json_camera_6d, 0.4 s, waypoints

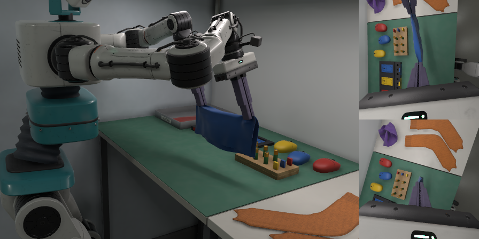R 195 -14 1035, 29 94 18, -75 34 -57, 3. L 70 -58 1175, 27 95 17, -75 32 -58, 2. Base. Camera 474, 2 -96 -27
{"right": {"position": [0.195, -0.014, 1.035], "rotation": [0.597, -0.026, -0.802, -0.749, 0.341, -0.568], "gripper": 0.003}, "left": {"position": [0.070, -0.058, 1.175], "rotation": [0.602, -0.028, -0.798, -0.751, 0.322, -0.577], "gripper": 0.002}, "base": [0.000, 0.000, 0.000]}

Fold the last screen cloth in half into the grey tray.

{"right": {"position": [0.219, -0.030, 1.089], "rotation": [0.696, -0.035, -0.718, -0.618, 0.479, -0.623], "gripper": 0.006}, "left": {"position": [0.071, -0.068, 1.208], "rotation": [0.701, -0.033, -0.712, -0.623, 0.457, -0.635], "gripper": 0.000}, "base": [0.000, 0.000, 0.000]}
